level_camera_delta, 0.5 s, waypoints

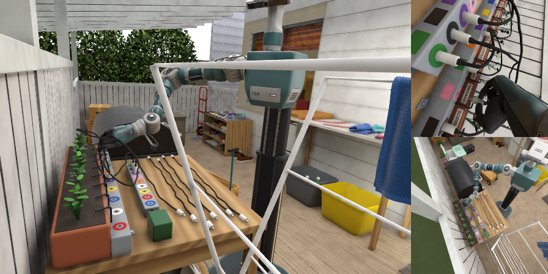R -399 314 977, -91 41 7, -9 -3 -100, 2, tips 16 34 107, 19 57 109, 7 45 62, -10 43 56, -22 42 51. Base. Camera 421, 2 25 97, 100 -6 0

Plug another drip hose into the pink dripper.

R498527498496500507498t502508497i501493496m500500500r500500500l500500500 B500500500
